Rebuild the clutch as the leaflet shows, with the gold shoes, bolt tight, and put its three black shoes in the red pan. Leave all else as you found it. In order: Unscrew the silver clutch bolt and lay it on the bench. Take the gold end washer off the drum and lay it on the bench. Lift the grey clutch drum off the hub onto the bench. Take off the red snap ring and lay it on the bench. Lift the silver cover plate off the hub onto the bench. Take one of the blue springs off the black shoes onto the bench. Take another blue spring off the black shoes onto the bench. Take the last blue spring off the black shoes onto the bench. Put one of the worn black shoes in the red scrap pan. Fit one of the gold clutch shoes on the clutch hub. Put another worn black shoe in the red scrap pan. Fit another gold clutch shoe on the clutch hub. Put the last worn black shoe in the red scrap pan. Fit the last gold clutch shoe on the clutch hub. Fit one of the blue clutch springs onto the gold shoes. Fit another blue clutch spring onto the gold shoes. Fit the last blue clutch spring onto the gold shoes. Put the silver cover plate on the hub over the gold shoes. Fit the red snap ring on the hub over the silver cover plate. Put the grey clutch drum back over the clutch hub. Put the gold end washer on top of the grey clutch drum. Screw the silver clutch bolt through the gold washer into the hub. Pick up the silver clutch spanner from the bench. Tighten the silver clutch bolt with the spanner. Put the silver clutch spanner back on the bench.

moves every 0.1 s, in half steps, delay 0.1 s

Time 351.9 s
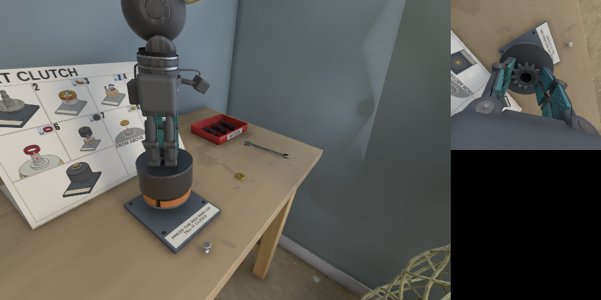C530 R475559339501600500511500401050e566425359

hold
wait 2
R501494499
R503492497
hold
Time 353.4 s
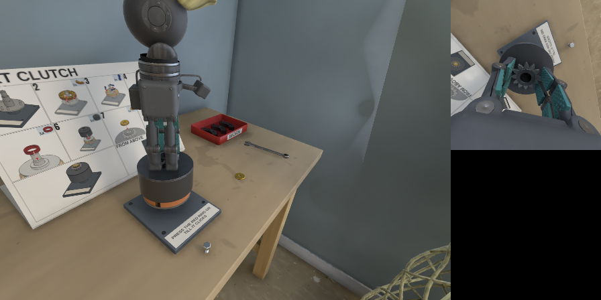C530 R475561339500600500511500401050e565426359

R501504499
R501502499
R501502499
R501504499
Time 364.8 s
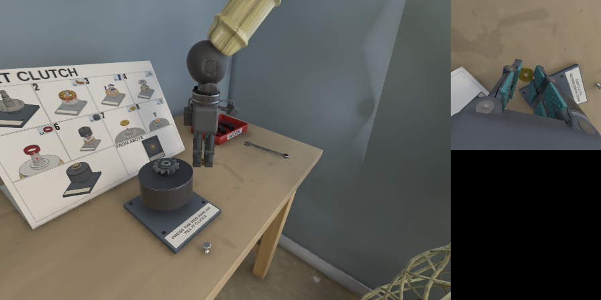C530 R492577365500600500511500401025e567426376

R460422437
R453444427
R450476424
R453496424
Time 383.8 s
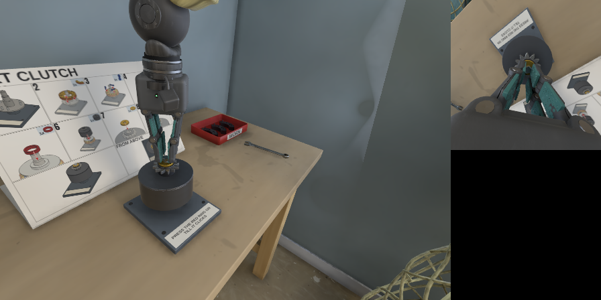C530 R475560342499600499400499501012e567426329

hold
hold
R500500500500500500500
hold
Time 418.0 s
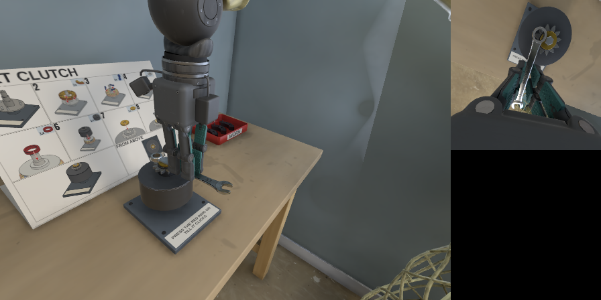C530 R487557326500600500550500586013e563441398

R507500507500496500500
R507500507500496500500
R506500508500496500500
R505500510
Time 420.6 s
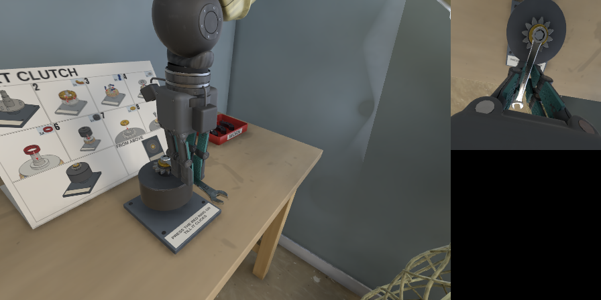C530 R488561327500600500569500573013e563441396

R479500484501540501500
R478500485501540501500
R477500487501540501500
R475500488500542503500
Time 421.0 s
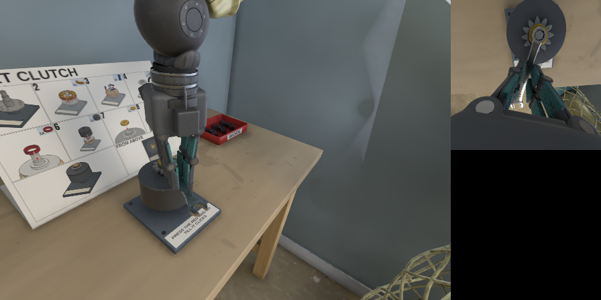C530 R483561324501600500588499547013e561439389

R475500488500542503500
R473500491501542501500
R474500493501542501500e492502473
R473500494500542503500
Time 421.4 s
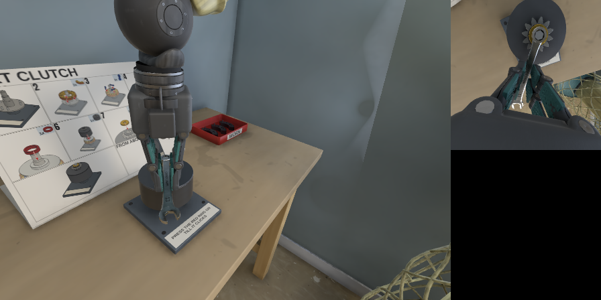C530 R479561322501600500598499520013e560438382

R473500497500542503500
R470500500500544503500
R472500501501544501500
R470500503501544501500
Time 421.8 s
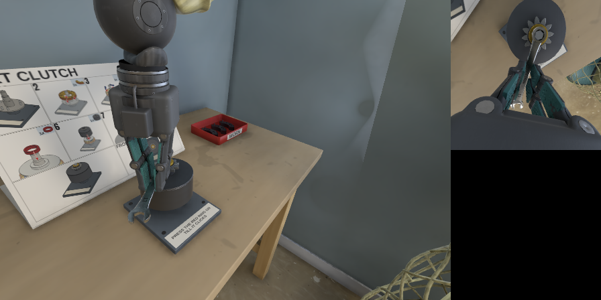C530 R474561322501600499600499492013e558439378

R471500506502544504500
R471500508502546504500
R472500510503546503500
R472500513503546503500
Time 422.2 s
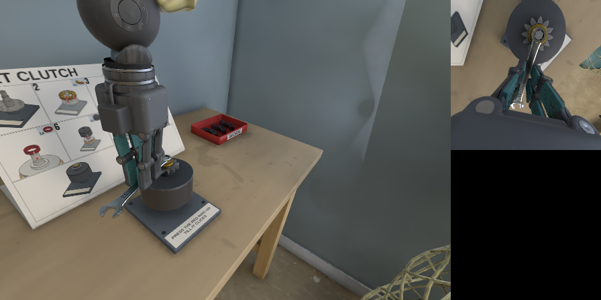C530 R469561323501600499593498464013e557439373

R474500514503546503500
R474500517503548503500
R474500520503548503500
R475500521503548503500e498500485
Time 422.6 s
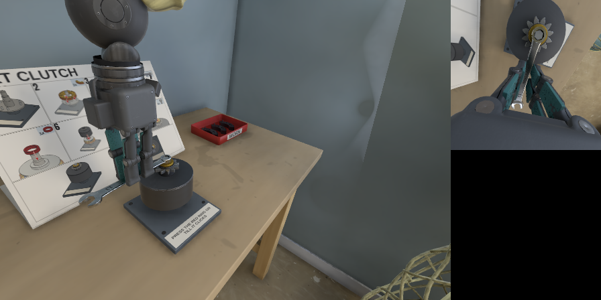C530 R465561325501600499582498442013e556440370

R478500524503550503500
R480500525503550503500
R481500526504548501500
R485500522504540501500
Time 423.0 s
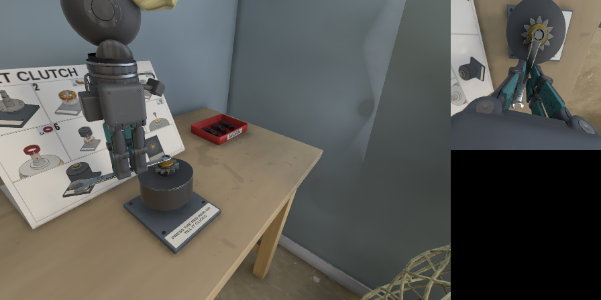C530 R461561329501600498559498419013e556440368

R489500517504530501500
R492500517504526501500
R492500517504528501500
R492500517504528501500
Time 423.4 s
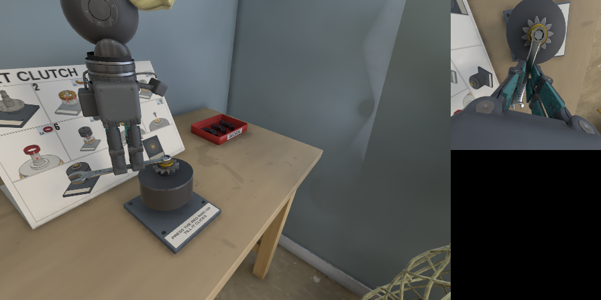C530 R460561331501600498546498411013e556440367

R492500517504526501500
R494500519504528501500
R494500519504528501500
R495500520503528500500
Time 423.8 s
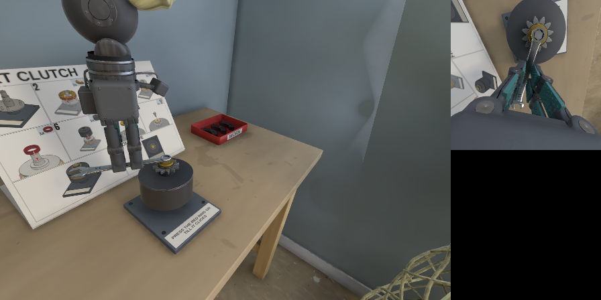C530 R459561332500600498539498408013e556440366

R495500520503528500500
R495500520504528501500
R497500521504530501500
R496500528503538500500
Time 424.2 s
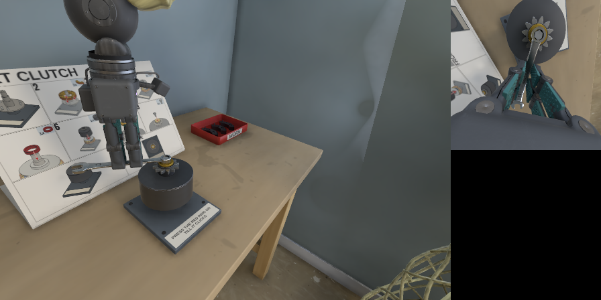C530 R458561334500600498528498404013e556439365

R496500534504548498500
R499500537504554498500
R502500537506552500500
R504500534504548498500
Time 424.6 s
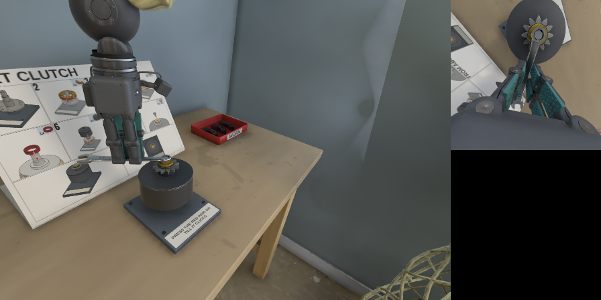C530 R458561338500600498506498400013e556438364

R504500531504542498500
R505500524504532498500
R505500521504526498500
hold
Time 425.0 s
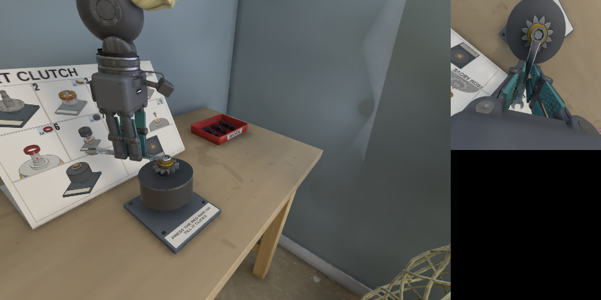C530 R458561341499600498488498401013e557437363

R505500518504522498500e500498494
R505500518504520498500
R506500517504520498500
hold
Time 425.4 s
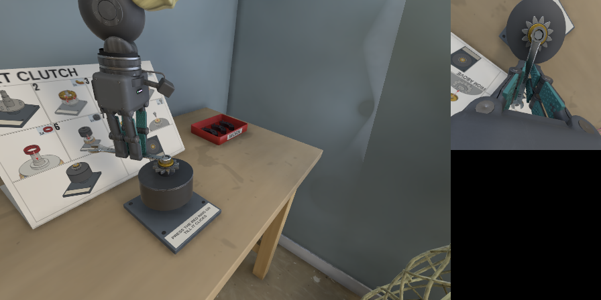C530 R458561342499600498483498401013e557437364

hold
hold
R505500513
hold
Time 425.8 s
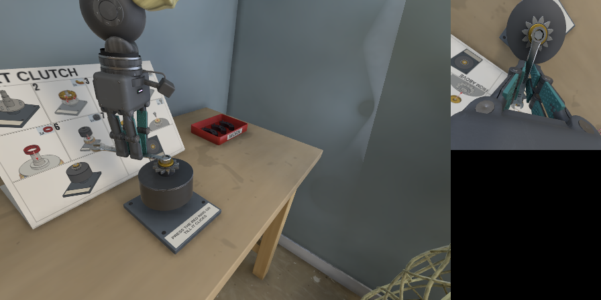C530 R458561343499600499480499402013e557437363

R506500514501512499500
R506500514501516499500
R506500517503520497500
R508500518503522497500
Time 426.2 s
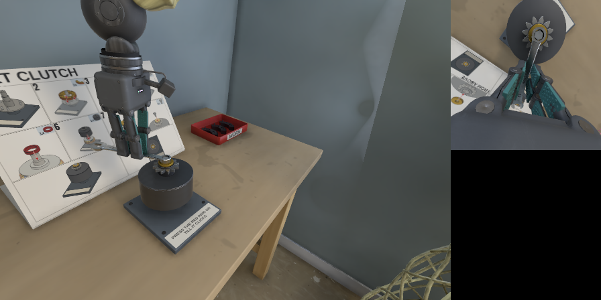C530 R458561343499600499477498403013e557437363

R508500518503522497500
R501498501500498500500
R501498499500496500500
hold
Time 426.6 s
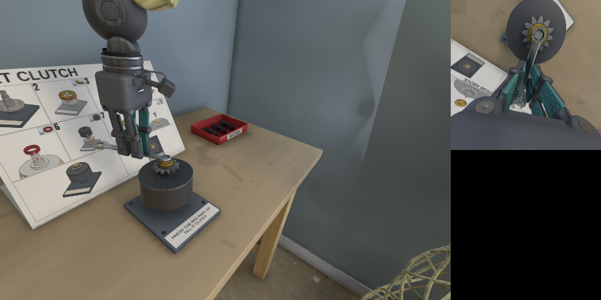C530 R458561343499600498475498403013e557436363

hold
R501498501
hold
R500498497501496499500
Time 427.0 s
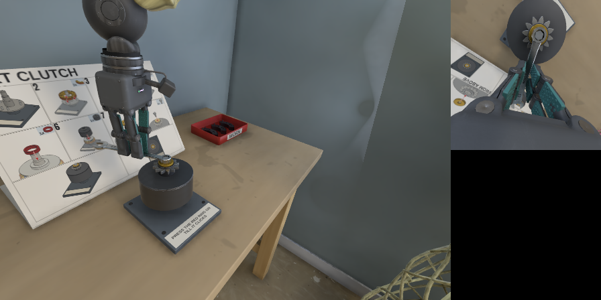C530 R458561344499600498475498403013e557437363

R500498494504490498500
R500494494
R501490499
R501488501
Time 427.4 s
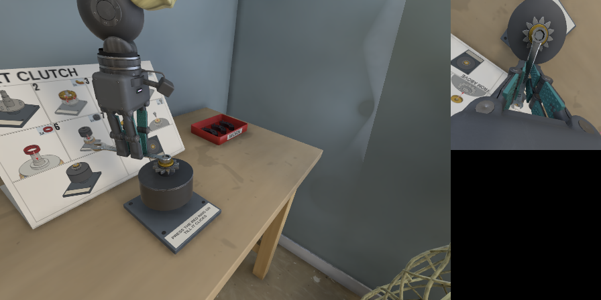C530 R458561343500600500480500402013e557437362

R501490501
hold
hold
R501498499
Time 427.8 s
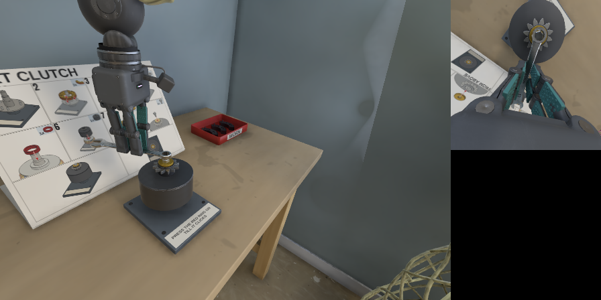C530 R458559343500600500479500402013e558436362

hold
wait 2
R504484504
R515474511
R531478523500502500500
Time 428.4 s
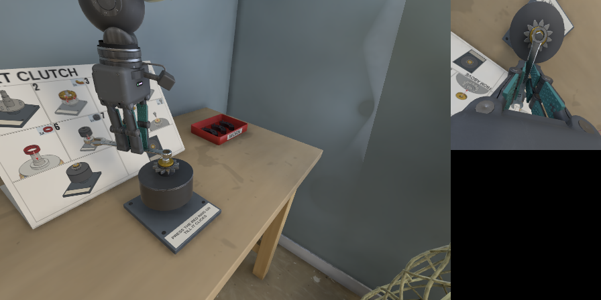C530 R458557343500600500479500402013e558435362

R547494538500504500500
R563510553500506500500
R576522562500510500500
R588528570500510500500
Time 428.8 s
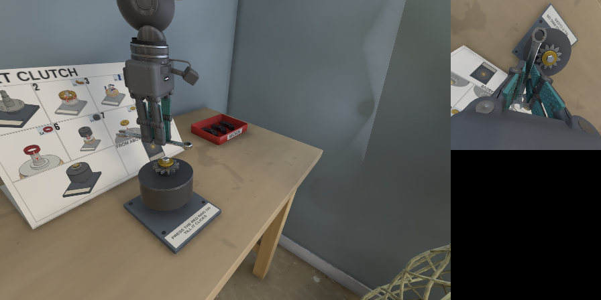C530 R470557353499600500476500403013e564428367

R594530572500510497500e538468551
R595530577500510497500
R594530578501510499500
R595530577500510500500
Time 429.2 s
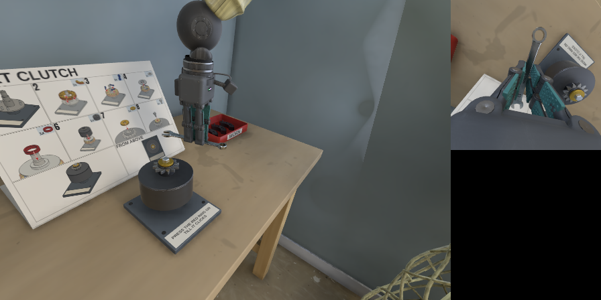C530 R490564369500600500468500405013e572420378

R597530575501510499500
R595530577501510499500
R592530577501510499500
R594532575501510499500e530490547
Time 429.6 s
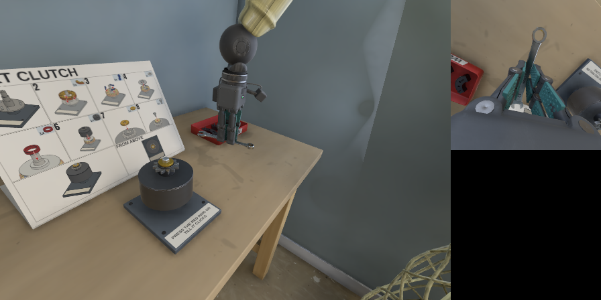C530 R508570383500600500462500407013e580415386

R595530577501510499500e530492550
R595530577500510500500e529494545
R592530574500510500500e526496543
R585530567501510499500e521502539
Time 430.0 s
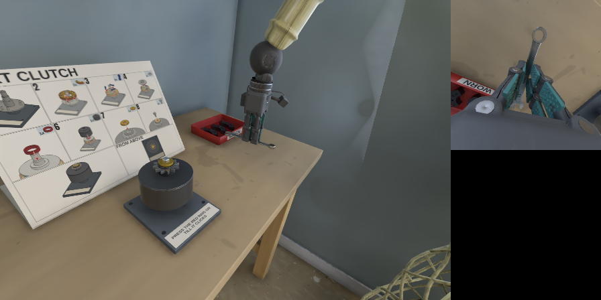C530 R531578402499600499454499411013e587413397

R573526559501510499500
R559528548
R544532535
R525540520
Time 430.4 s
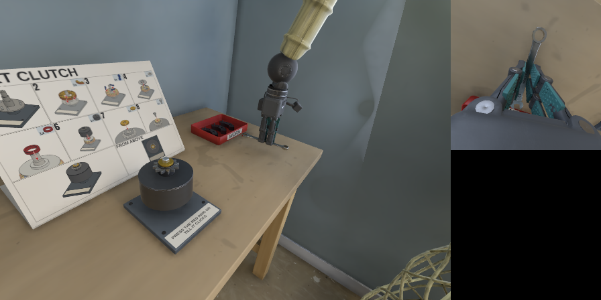C530 R546585414500600499450499414013e591415406

R510544507
R503536500
R501520499500502500531
R501506499
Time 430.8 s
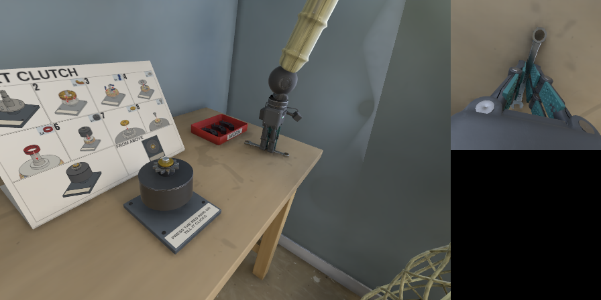C530 R548593416500600500450500414013e586420408

hold
hold
R499500499
hold
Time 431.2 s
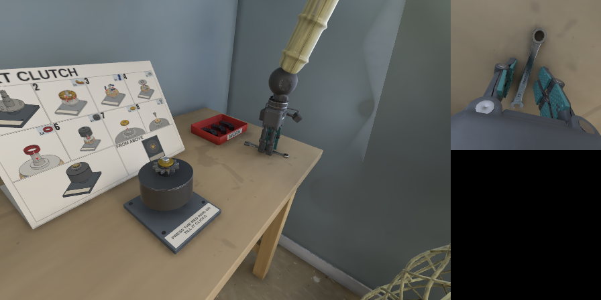C530 R549593416500600500449500414044e585421408

hold
hold
R500482500
R501462499
R503444497
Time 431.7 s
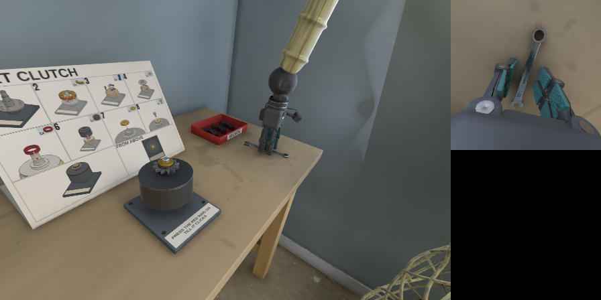C530 R549593416500600500449500414044e586420408

R507434495
R510424493
R515420487
R521420484e570444480
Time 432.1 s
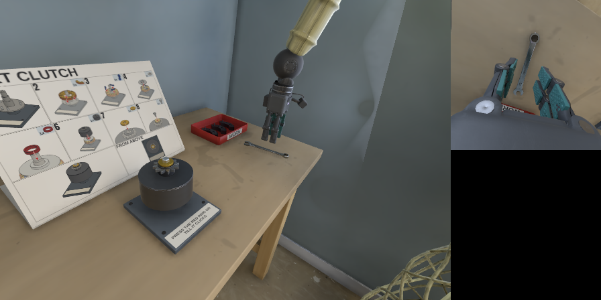C530 R549579415500600500449500414044e597410406

R523422483e570448480
R518438487e557460485
R512458490e538474488
R505482494e518488495
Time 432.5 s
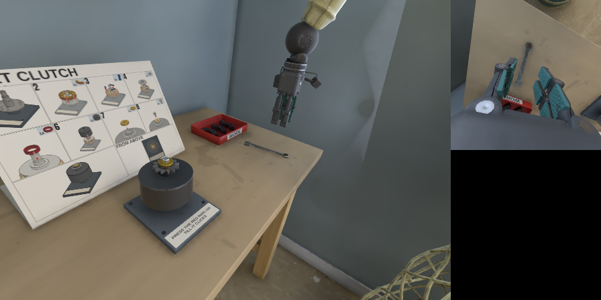C530 R554562412500600500449500414044e611399402

Re506496500
R499500499
hold
hold
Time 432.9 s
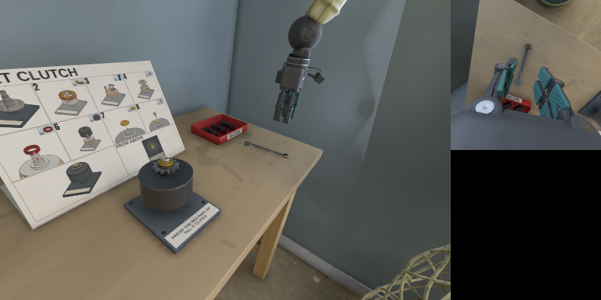C530 R554560411500600500449500414044e614398401

hold
hold
hold
hold
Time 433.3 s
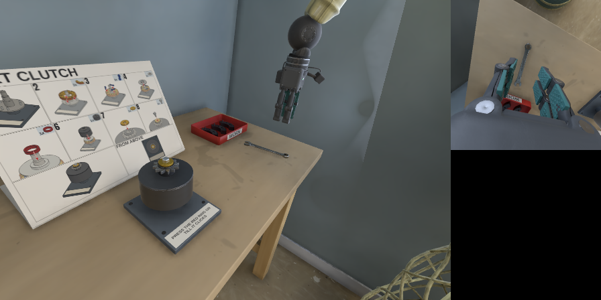C530 R554560411500600500449500414044e613398401

hold
hold
hold
hold
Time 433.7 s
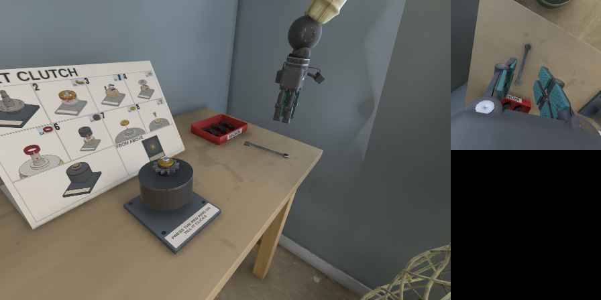C530 R554560411500600500449500414044e613398401

done
